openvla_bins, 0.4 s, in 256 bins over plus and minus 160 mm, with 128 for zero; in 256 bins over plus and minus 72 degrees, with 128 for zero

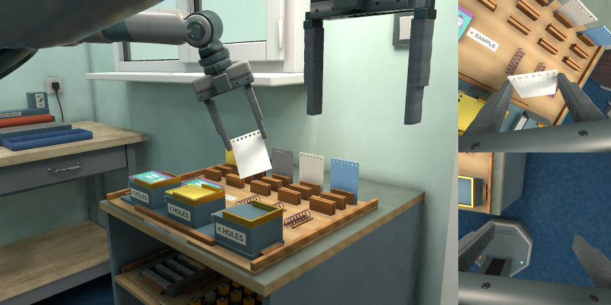R 171 -56 529, 3 97 23, 69 15 -71, 128. L 38 -31 921, 36 90 26, 93 -33 -17, 74. Base. Camera 360, -3 -97 -23

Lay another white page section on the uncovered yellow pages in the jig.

128 128 128 128 128 128 255 74 147 123 83 98 122 143 128 128 128
